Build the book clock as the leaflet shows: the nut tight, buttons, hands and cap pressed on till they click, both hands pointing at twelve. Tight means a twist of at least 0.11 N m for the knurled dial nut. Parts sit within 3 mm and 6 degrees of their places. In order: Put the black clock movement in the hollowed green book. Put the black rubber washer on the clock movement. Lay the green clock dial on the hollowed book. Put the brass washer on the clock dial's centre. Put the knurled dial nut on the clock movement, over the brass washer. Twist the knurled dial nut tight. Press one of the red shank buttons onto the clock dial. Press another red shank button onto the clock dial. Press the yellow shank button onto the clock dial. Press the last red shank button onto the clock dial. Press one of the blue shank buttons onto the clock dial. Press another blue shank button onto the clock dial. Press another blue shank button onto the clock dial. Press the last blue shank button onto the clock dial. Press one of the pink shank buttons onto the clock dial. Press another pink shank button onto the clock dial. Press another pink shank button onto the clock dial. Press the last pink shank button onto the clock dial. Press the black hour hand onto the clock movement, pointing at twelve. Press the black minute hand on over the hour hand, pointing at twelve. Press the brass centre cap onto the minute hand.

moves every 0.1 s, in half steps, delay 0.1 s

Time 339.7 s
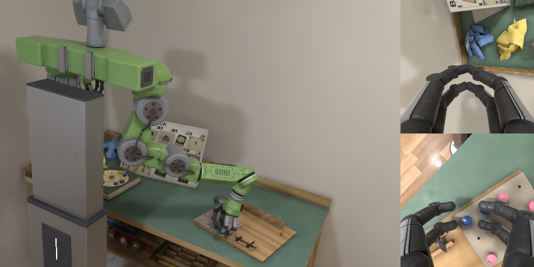C522 R543749598467594490469500595032t518476631i518524631m482524631r482476631e492669585 L382660751524585546446551433000t519504646i518495645m482495646r482504646e375651660

R498520497t500511500i500488500m500488500r500512500
R499512498t500509500i500495500m500494500r500506500
Ri500495499m500499499r500501499
Rt500497497i500494496m500492496r500508496
Rt500502494i500485490m500483490r500517490
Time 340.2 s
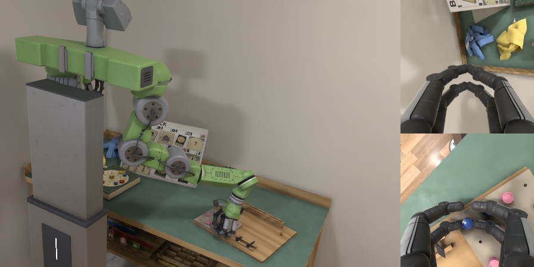C522 R543752598468594490469500595009t518488631i518513630m482516631r482484631e492670585 L381660751524585547446551433000t519504646i518495645m482495646r482504646e375651660

Rt500508491i500480485m500475484r500525484
Rt500510493i500483488m500474482r500526482
Rt500507497i500490495m500474483r500526483
Rt501506497m500475483r500525483
R499500498
R499494498t500505497i500492494m500476485r500524485
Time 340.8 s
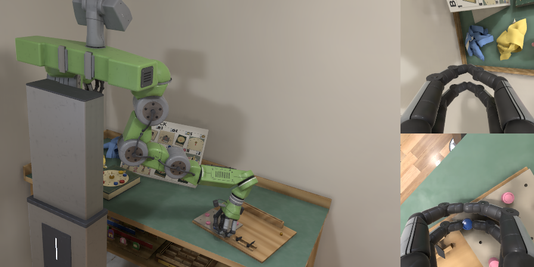C522 R543752598468594490469500595000t519490626i518501625m482515630r482485630e492670585 L382660751524585546446551433000t519504646i518495645m482495646r482504646e375651660

R499486498t500504498i500493494m500478486r500522486
R499482498t500503498i500494495m500479487r500521487
R499484498t500502499i500495496m500480488r500520488
R499488498i500496497r500520489
Rt500501500m500481489r500519489
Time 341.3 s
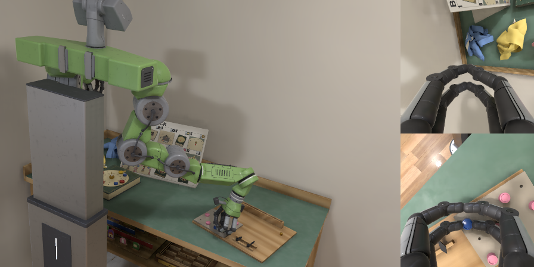C522 R543749598467594490469500595000t519489626i518502625m482515630r482485630e491669585 L382660751524585547446551433000t519504646i518495645m482495646r482504646e375651660

Ri500497497m500482489
Ri500497498m500482490r500518490
R498496501t500501499i500498498m500483490r500517490
R495478515500502500500
R487460533t500501500m500483491
R475454556500504500500e488482512
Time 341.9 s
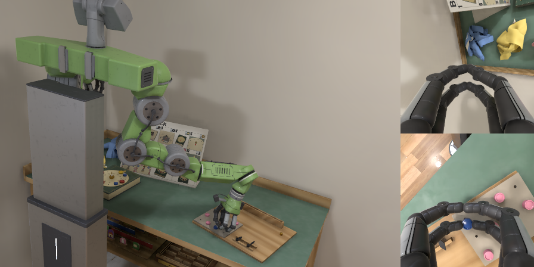C522 R541744601467594490470500595000t519489626i518502624m482515630r482485630e490666586 L382660751524585547446551433000t519504646i518495645m482495646r482504646e375651660

R467458578500508500500m500483490e486494515
R461464591500508500500t500501499
R457470596501508502500
R452474596501510502500
R450476595501510502500
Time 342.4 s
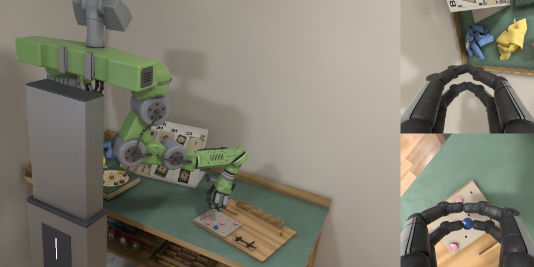C522 R533736622468594491476501597000t519489626i518502624m482515630r482485630e487664590 L381660751524585546446551433000t519504646i518495645m482495646r482504646e375652660

R446478593501510502500t500502499m500482490r500518490
R440480591504510502500i500497498
R436484589504512502500
R433484586501512502500
R428486582501512502500
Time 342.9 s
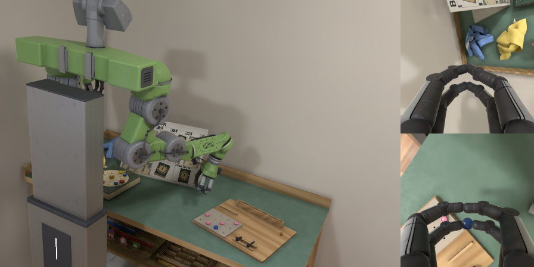C522 R517731647467594494485501599000t519489626i518502624m482515630r482485630e485659596 L381660751524585547446551433000t519504646i518495645m482495646r482504646e375652660

R424488580501512502500
R419490576503512501500
R414490570503512501500
R410490563503512501500
R406492558501512502500
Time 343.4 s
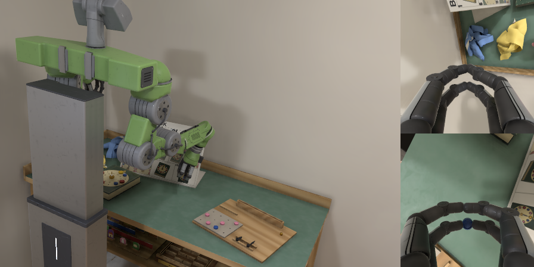C522 R494728669466594498496501600000t519489626i518502624m482515630r482485630e479657602 L381660751524585546446551433000t519504646i518495645m482495646r482504646e375652660

R402494551501512502500
R399496546501512502500
R397498538503512501500
R394500533503512501500
R392500525501512502500
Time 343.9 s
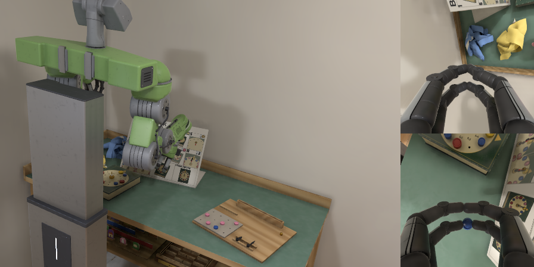C522 R467727681467594502507500600000t519489626i518502624m482515630r482485630e472657605 L381660751524585546446551433000t519504646i518495645m482495646r482504646e375652660

R390502519501512502500
R391504512501512502500
R389506505501510502500
R391508500501510502500
R390510495501510502500
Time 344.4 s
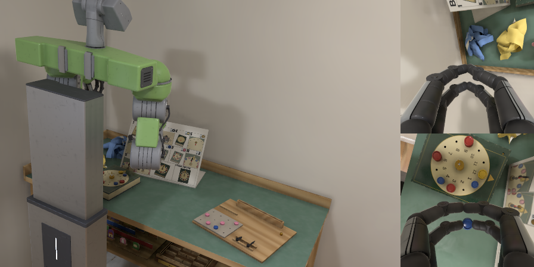C522 R438729684467594505517501599000t519489626i518502624m482515630r482485630e464658605 L381660751524585546446551433000t519504646i518495645m482495646r482504646e375652660

R390514491501510502500
R390516486503510501500
R391520481503510501500
R396522478502510503500
R405530477501508502500
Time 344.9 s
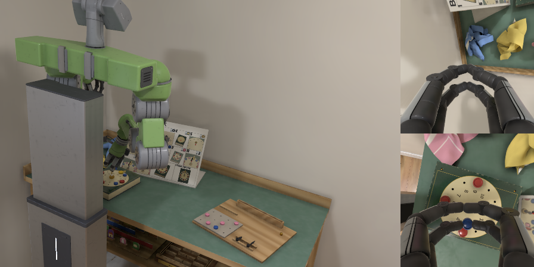C522 R409733681468594508526500597000t519489626i518502624m482515630r482485630e456660605 L381660751524585546446551433000t519504646i518495645m482495646r482504646e375652660

R418534479501506502500
R443536483501504502500
R467534487501504502500
R485522495
R496508498
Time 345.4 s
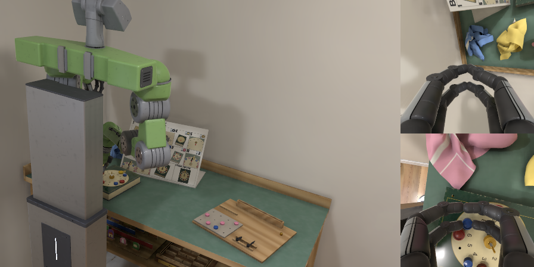C522 R395742678468594509529500596000t519489626i518502624m482515630r482485630e452663606 L381660751524585546446551433000t519504646i518495645m482495646r482504646e375652660

hold
hold
hold
hold
R501506497
R502512496
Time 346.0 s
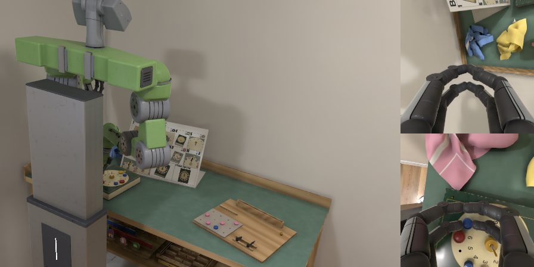C522 R395742678467594510529500596000t519489626i518502624m482515630r482485630e451663606 L381660751524585546446551433000t519504646i518495645m482495646r482504646e375652660

R502516496
R501516497
R501516497
R501516497
R501514497
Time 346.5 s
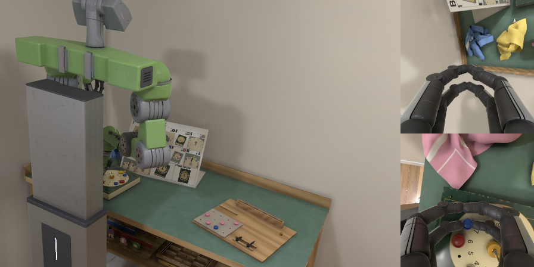C522 R395746678467594510529500596000t519489626i518502624m482515630r482485630e451664607 L381660751524585546446551433000t519504646i518495645m482495646r482504646e375652660

hold
Rm500482490r500519490
R501512497
Ri500496498r500520490
Rt500503499m500481490
Rt500502500m500482490r500520490
R501508497t500499502i500502500m500488494r500514493
R501504497t500492503i500514504m500500499r500501499
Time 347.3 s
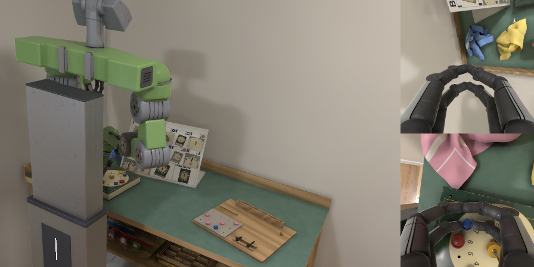C522 R395746678468594510530500596000t519489626i518502625m482515629r482484629e451665607 L381660751524585547446551433000t519504646i518495645m482495646r482504646e375652660

R501502497t500487504i500522506m500509501r500492501
R501498497i500520505m500511502r500490502
R501496497m500511502r500490502
R502490496t500498501m500509502r500492502
R508468498t500499500r500494501
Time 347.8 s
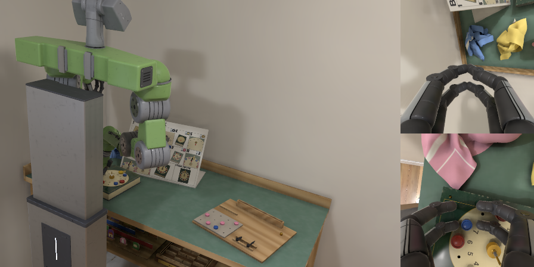C522 R395746678468594510529500596031t519476631i518523630m482524630r482476630e451664607 L381660751524585546446551433000t519504646i518495645m482495646r482504646e375652660

R517446501500498500500m500501500r500499500
R547442512500496500500m500497499r500502499
R578448521500494500500r500503500
R599458525498492501500
R608468524498490501500m500499500
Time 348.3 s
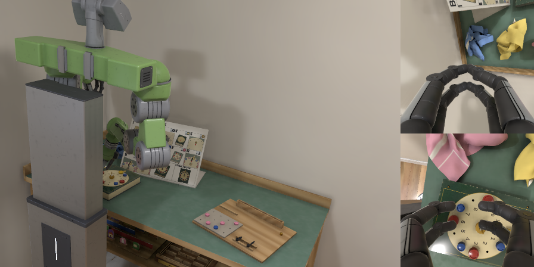C522 R407733681467594509526500596034t519475631i518525630m482526630r482474631e457660605 L381660751524585546446551433000t519504646i518495645m482495646r482504646e375652660

R612478520500490500500r500501500
R614482516501488497500
R616486510499488498500
R615488506499488498500
R616492499499490498500
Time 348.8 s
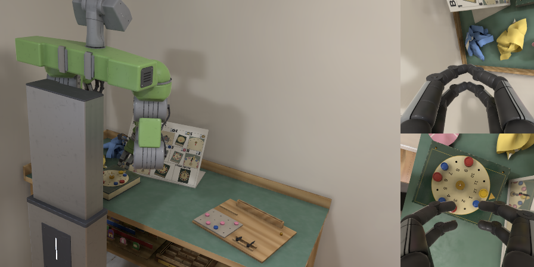C522 R433728686466594506518500598034t519475631i518525630m482525630r482475631e464658606 L381660751524585546446551433000t519504646i518495645m482495646r482504646e375652660

R617492493500488500500
R617494486500488500500
R615498478501488497500
R612500469501488497500
R609500461499486498500
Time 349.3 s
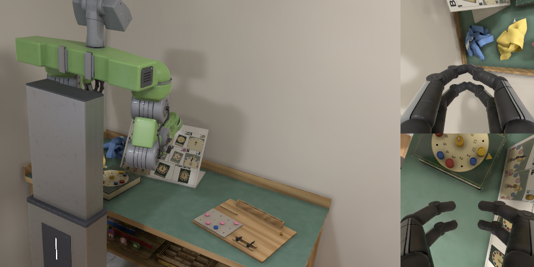C522 R464727684465594503507500600034t519475631i518525630m482525630r482475631e472657607 L381660751524585546446551433000t519504646i518495645m482495646r482504646e375652660

R607502453499486498500
R603504446499488498500
R599508436499488498500
R595508429499486498500
R588510425499486498500
